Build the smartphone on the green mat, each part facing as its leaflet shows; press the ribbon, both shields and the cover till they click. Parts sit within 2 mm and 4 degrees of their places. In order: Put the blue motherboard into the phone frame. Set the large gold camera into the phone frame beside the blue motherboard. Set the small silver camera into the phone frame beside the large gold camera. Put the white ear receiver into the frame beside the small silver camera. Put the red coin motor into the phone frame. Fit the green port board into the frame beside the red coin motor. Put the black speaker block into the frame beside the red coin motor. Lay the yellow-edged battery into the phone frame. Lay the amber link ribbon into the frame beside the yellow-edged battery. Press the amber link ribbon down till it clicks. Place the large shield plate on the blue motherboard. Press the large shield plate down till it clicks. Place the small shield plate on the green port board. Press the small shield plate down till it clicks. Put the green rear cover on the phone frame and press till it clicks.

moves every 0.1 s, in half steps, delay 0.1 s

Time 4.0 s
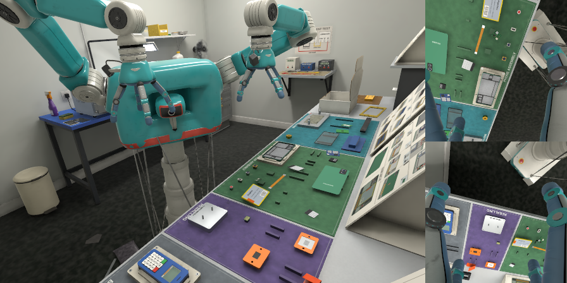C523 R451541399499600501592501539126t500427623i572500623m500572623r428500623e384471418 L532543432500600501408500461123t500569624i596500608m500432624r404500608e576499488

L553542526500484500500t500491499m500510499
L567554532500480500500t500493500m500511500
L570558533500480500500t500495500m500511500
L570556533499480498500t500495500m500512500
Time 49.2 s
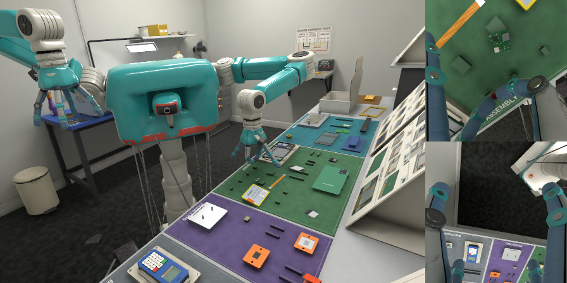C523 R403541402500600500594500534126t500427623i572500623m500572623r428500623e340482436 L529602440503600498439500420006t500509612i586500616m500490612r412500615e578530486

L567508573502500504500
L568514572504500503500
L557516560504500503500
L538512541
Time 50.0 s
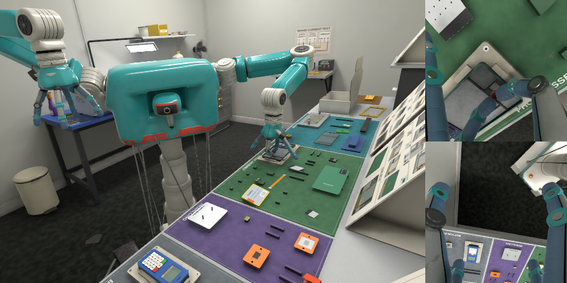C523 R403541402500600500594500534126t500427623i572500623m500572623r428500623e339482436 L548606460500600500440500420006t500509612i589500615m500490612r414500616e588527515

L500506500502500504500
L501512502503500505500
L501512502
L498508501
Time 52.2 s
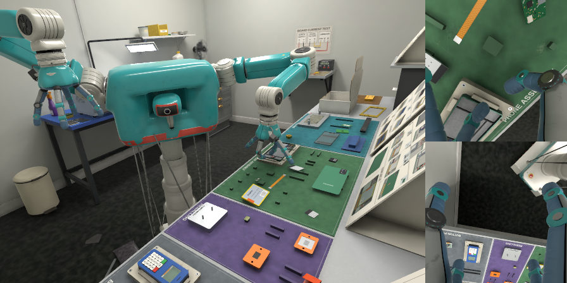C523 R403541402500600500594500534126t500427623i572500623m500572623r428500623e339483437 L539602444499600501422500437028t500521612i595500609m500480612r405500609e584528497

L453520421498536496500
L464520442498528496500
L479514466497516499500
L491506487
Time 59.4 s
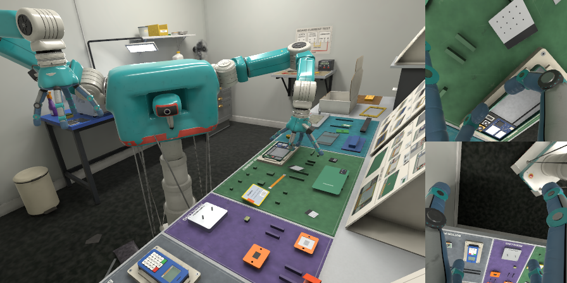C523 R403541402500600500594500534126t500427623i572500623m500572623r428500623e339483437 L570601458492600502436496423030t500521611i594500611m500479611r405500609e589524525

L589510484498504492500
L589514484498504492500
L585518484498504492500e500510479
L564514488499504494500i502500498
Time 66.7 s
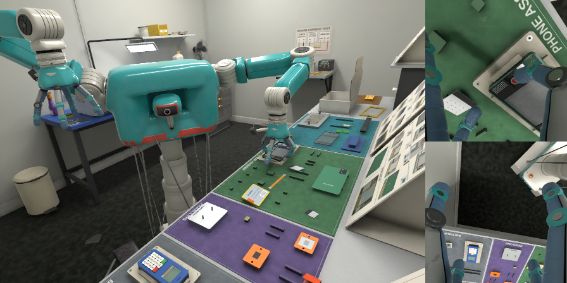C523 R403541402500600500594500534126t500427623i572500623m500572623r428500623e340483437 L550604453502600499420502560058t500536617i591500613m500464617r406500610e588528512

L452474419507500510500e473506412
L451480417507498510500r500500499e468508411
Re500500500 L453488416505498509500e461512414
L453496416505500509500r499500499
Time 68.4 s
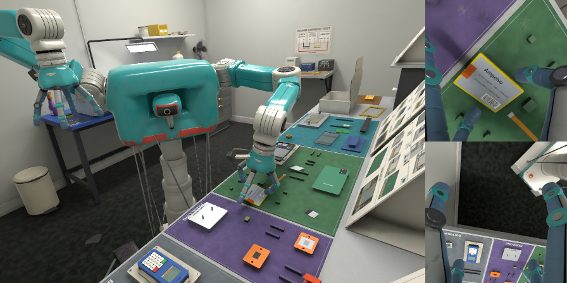C523 R403541402500600500594500534126t500427623i572500623m500572623r428500623e340483437 L523605405484598512421480558059t500536617i591500613m500464617r406500611e559540464

L505510493502498504500
L503512494502496504500
L499514498
L497516504
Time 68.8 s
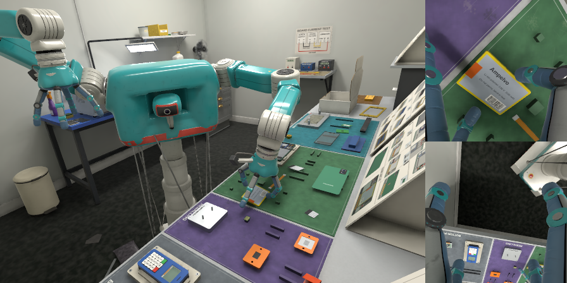C523 R403541402500600500594500534126t500427623i572500623m500572623r428500623e340483437 L523607403481597513420477556059t500536617i591500613m500464617r406500611e558542464

L497514504
L497508504
hold
Lm500499501
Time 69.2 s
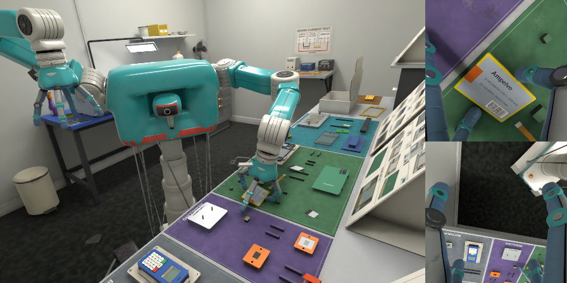C523 R403541402500600500594500534126t500427623i572500623m500572623r428500623e340483437 L523610404481597512420478555059t500536617i591500613m500464616r406500611e558544464

hold
Lm500498502
Lt500498498i505500495m500504496r498500498
Lt500495494m500505495
Lm500505496
Lt500497497m500500501
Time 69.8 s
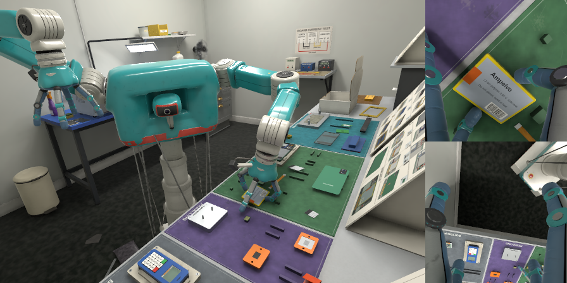C523 R403541402500600500594500534126t500427623i572500623m500572623r428500623e340483437 L523611404481597513420477555054t500534615i591500613m500467613r406500611e558544464

Lt500499502m500503500
Li502500498m500507499r499500499
Li501500500m500507498r501500501
L498496501t500497499i499500501m500507496r502500502
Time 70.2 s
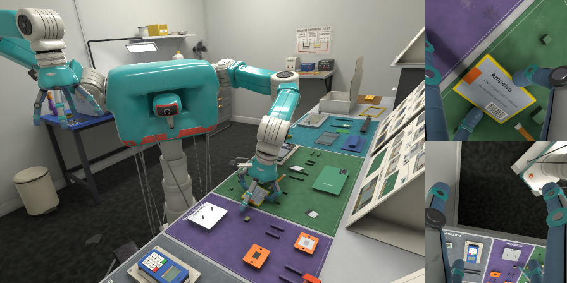C523 R403541402500600500594500534126t500427623i572500623m500572623r428500623e340483437 L523611404481597513420477555051t500533614i592500612m500468613r407500611e558544464

L498492501t500496498
L499476503t500495498i499500501m500507497r501500501
L500462504500498500500t500493496i498500501m500508497r502500501
L503470510499488498500i497500502m500509497r503500502
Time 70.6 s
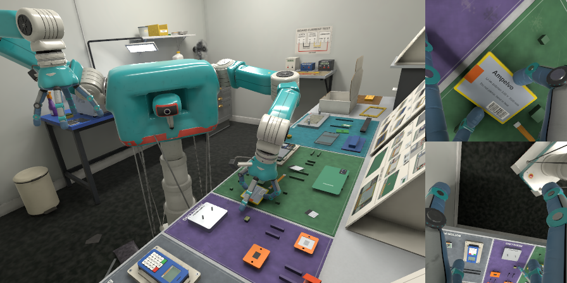C523 R403541402500600500594500534126t500427623i572500623m500572623r428500623e340483437 L523609404481597513420477555050t500533615i591500613m500470611r409500613e558543464

L509484520499474498500t500492495i497500502m500510496r503500502
L521486539498450496500i494500504r506500504
L530482556500428496500
L532482564500418496500i494500504m500511495r506500504
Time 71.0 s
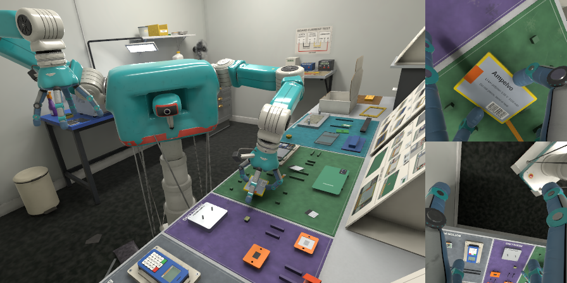C523 R403541401500600500594500534126t500427623i572500623m500572623r428500623e340483437 L525604408481598508409479537050t500533613i587500616m500470612r413500616e565539469

L531482565501416493500t500492497i495500503r505500503
Re500498500 L530484564501416493500e544464565
L531488563502416495500e539468563
Re501496502 L532490564504416495500e532474560
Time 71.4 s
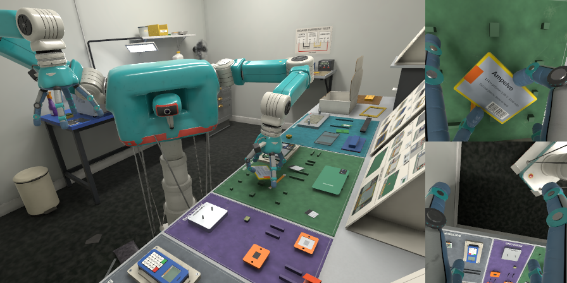C523 R403541402500600500594500534126t500427623i572500623m500572623r428500623e340483437 L532601422484599496404484476050t500533613i581500620m500470612r419500620e577532484

L531492565504416495500i498500501r502500501e527476558
L530494564504416495500
L531494563505416497500
L532498564508416498500
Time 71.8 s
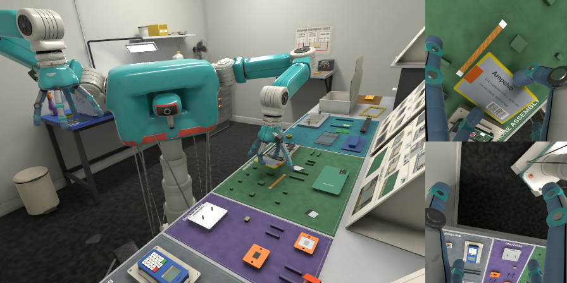C523 R403541402500600500594500534126t500427623i572500623m500572623r428500623e340483437 L539600436493599491437488423050t500533613i579500620m500470612r421500620e584527498

L532500564508416498500
L531502563506416499500
L530504564506416499500
L532506564507416501500e506486554
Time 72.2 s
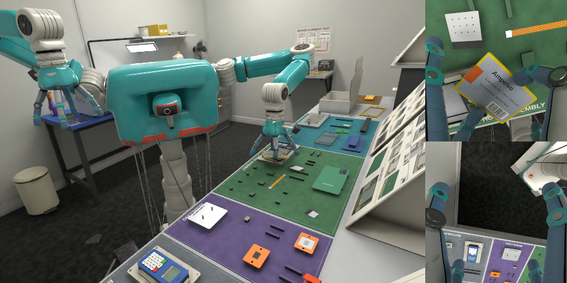C523 R403541402500600500594500534126t500427623i572500623m500572623r428500623e340483437 L547600450499600494496494400050t500533613i579500621m500470612r421500621e587525510

L532508564505416502500e504488554
L531508561505418502500e504490554
L530510559506422503500
L522508545504440503500
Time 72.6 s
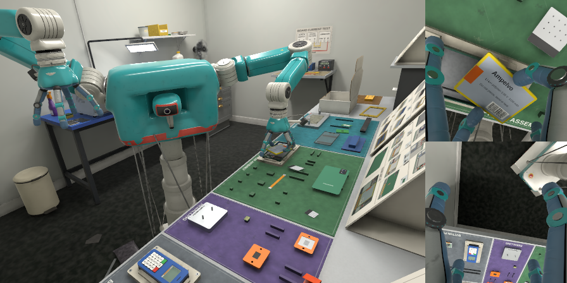C523 R403541402500600500594500534126t500427623i572500623m500572623r428500623e340482437 L554602464501600499556498417050t500533613i579500621m500470612r421500621e588522522

L514504526501462502500
L507500512501482502500
hold
hold
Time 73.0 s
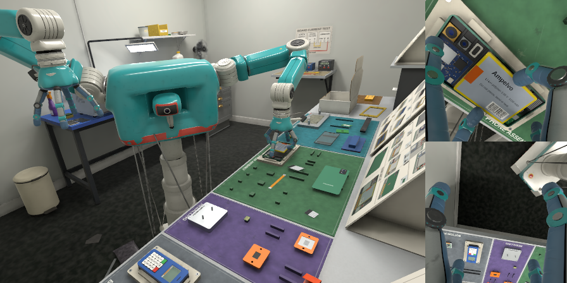C523 R403541402500600500594500534126t500427623i572500623m500572623r428500623e340482437 L557604471499600501579501439050t500533613i579500621m500470612r421500621e588521529

hold
hold
L496510500495500496500t500493498i499500500r501500500
L490522499493500492500t500494498m500509496
L493520499t500495498i499500500m500508496r501500500
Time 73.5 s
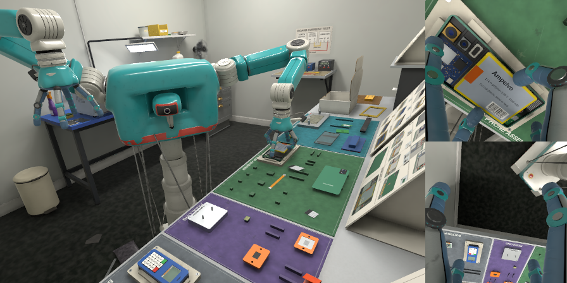C523 R403541402500600500594500534126t500427623i572500623m500572623r428500623e340482437 L557605470501600500579499439050t500533614i578500621m500470612r422500621e588522529

L498512501
Lt500496498i501500499m500507497r499500499
Li502500499m500506497r498500499
L501502502498500501500i503500499r497500498
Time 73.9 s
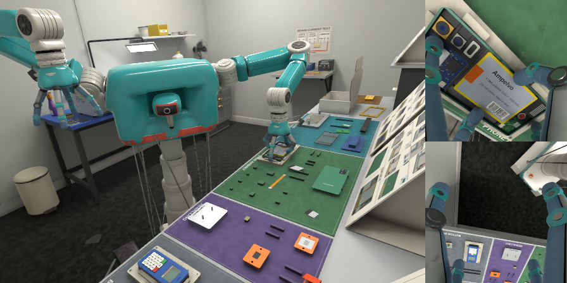C523 R403541402500600500594500534126t500427623i572500623m500572623r428500623e340482437 L556608470503600498579497439050t500534614i579500620m500470611r421500620e589523527

Li504500498r496500498
Lm500505498r496500498
Li503500498
L500500504r498500499
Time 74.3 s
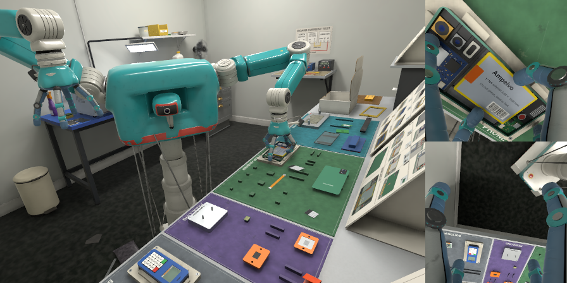C523 R403541402500600500594500534126t500427623i572500623m500572623r428500623e340482437 L556608470503600498579496439050t500534614i583500618m500470611r417500618e589524527

L501502506
Li502500499r498500499
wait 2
L500500504t500498499i501500499m500503499
L500498504t500499500i500500499m500501500r501500501
Lt500501501i500500499m500498500
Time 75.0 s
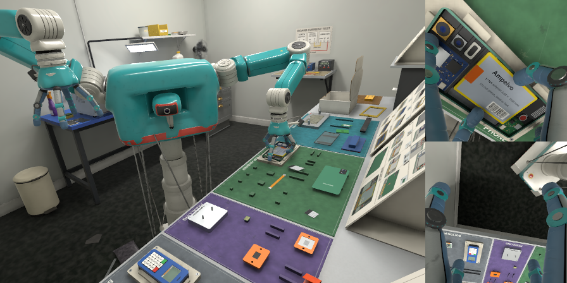C523 R403541402500600500594500534126t500427623i572500623m500572623r428500623e340482437 L556609470503600498579496439050t500534614i583500618m500470611r414500616e589524527

L501494502t500503502i501500500m500497502
L499486503t500502501r501500500
L499478503t500501501i501500500
L500482500i504500498m500498502r497500498
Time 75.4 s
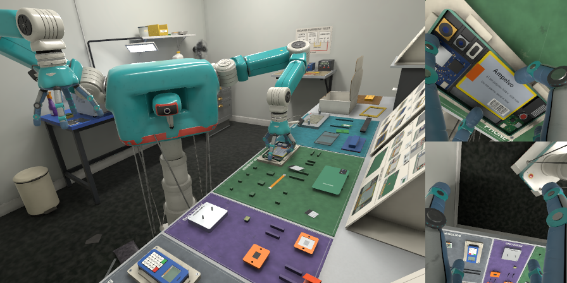C523 R403541402500600500594500534126t500427623i572500623m500572623r428500623e340482437 L556607471503600498579497439054t500536615i583500618m500468613r415500617e589523528

Lt500499500i508500495r492500495
L500496500i510500493r491500494
Li508500494r493500494
L499496498t500497498i506500495m500504497r495500495
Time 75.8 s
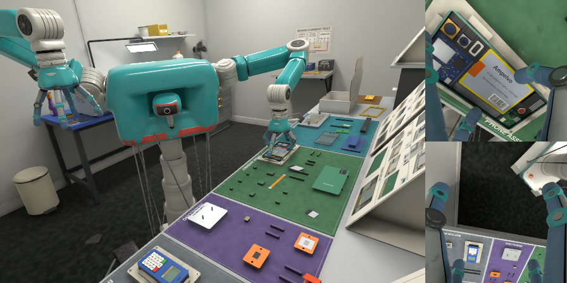C523 R403541402500600500594500534126t500427623i572500623m500572623r428500623e340482437 L556605471502600498579497439055t500535615i590500614m500466614r409500613e588522529

L495492487t500487496m500512497
L488488470t500488496m500512497
L478484439500504500500i501500499m500510499
L470480414501506502500m500512499e492510409
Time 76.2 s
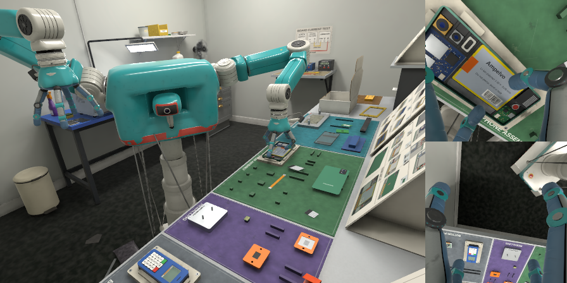C523 R403541402500600500594500534126t500427623i572500623m500572623r428500623e340482437 L555604467503600498579496439037t500525612i596500609m500474612r408500612e589523526

L465482401501504502500t500499500m500505500
L464488399503504501500t500493500m500505499
L465498401501506502500t500495500m500504500
L466508403501506502500t500496500
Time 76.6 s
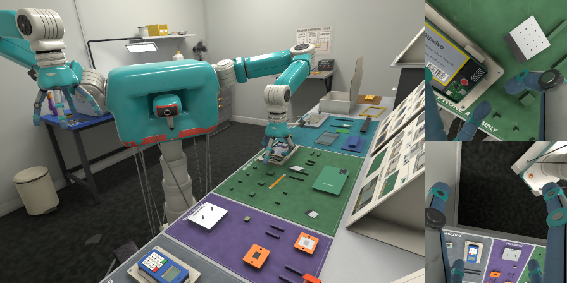C523 R403541402500600500594500534126t500427623i572500623m500572623r428500623e340483437 L548601447502600499577498436025t500521611i596500609m500483611r408500612e586526505

L466516403501506502500t500496500m500502500
L468520406t500499499m500502498
L475516432498504501500t500498499i496500503m500504498r499500499
L485510460i500500499m500501500r496500497
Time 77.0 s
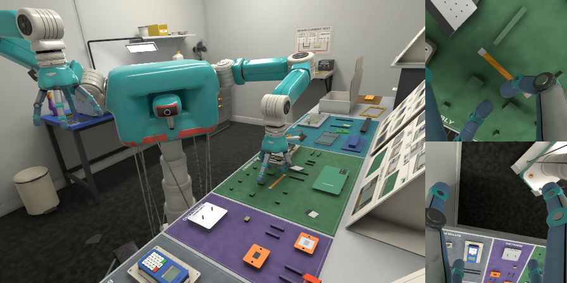C523 R403541402500600500594500534126t500427623i572500623m500572623r428500623e340483437 L541605425500600500574500433016t500515611i596500609m500486611r408500612e577532484

L493504483t500498499i498500502m500502499r498500498
Li497500502r499500499
Lt500499501i502500499m500498501r497500497
Lr497500497
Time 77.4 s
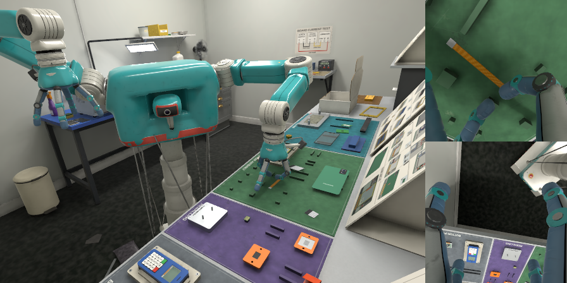C523 R403541402500600500594500534126t500427623i572500623m500572623r428500623e340483437 L539607419500600500573500432012t500514610i594500610m500489610r408500612e574534480

L501502502
L502520499502500499500
L504538498502498499500
L504532498
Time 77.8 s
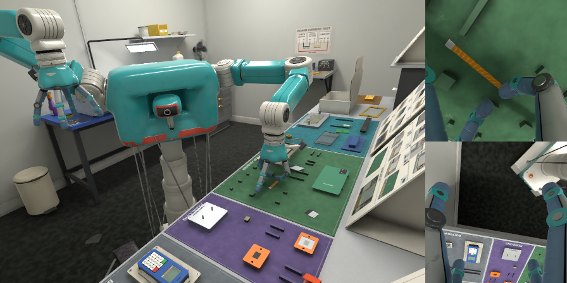C523 R403541402500600500594500534126t500427623i572500623m500572623r428500623e340483437 L539609419500600500573500432014t500513611i596500609m500486611r409500613e574535479

L501516502
hold
Lr496500496
Lr495500496
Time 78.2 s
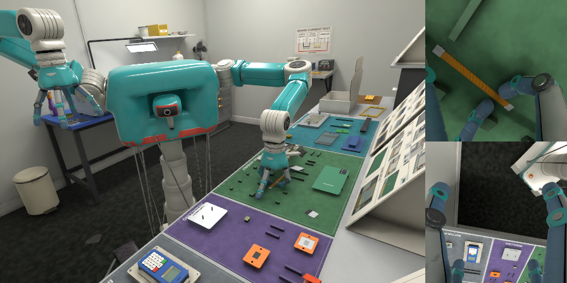C523 R403541402500600500594500534126t500427623i572500623m500572623r428500623e340483437 L539614419500600500574500433014t500513611i596500609m500486611r408500612e574538479

hold
Lt500496500m500504500r495500495
Lt500495500r498500498
L500500500m500504500
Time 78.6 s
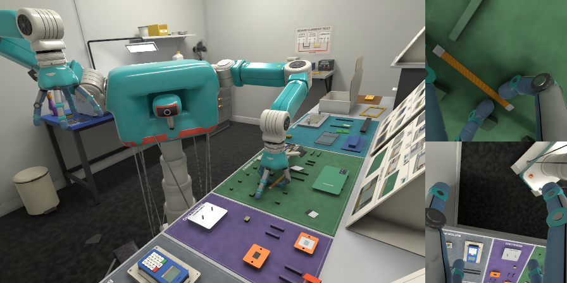C523 R403541402500600500594500534126t500427623i572500623m500572623r428500623e340483437 L539614419500600500574500433012t500513611i596500609m500487611r405500610e574538479

Lt500496500m500504500
Lt500496501m500504501
Lt500501500m500500501
Lt500499498i499500501m500503497r499500499
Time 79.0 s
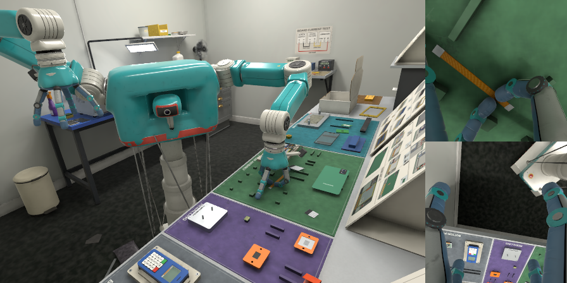C523 R403541402500600500594500534126t500427623i572500623m500572623r428500623e340483437 L540614419501600500574500433004t500508611i596500609m500490611r406500610e573538478

Li497500503r501500501
Lt500497499i496500503m500504498r502500501
L501496502i496500503r502500502
L501490502
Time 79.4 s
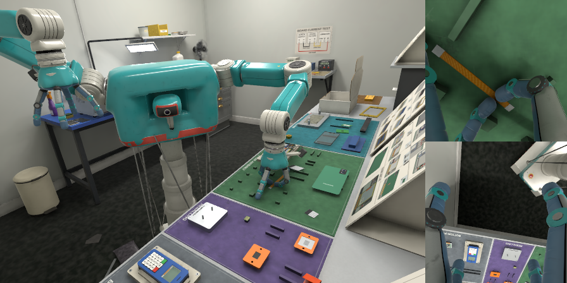C523 R403541402500600500594500534126t500427623i572500623m500572623r428500623e340483437 L539614419501600500574500433004t500508611i594500611m500491610r406500611e573538478

L499472503i495500504r504500503
L499456503t500497498i495500504r502500502
L501460515
L504474532i498500501r501500501
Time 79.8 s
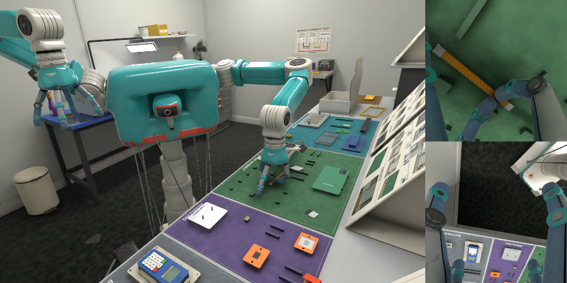C523 R403541402500600500594500534126t500427623i572500623m500572623r428500623e340483437 L540609419501600500574500433004t500508612i589500614m500491611r410500614e574535479

L508478561500496500500
L511474587r500500499e539472568
L512478603500496500500e536466576
L513486604501494502500
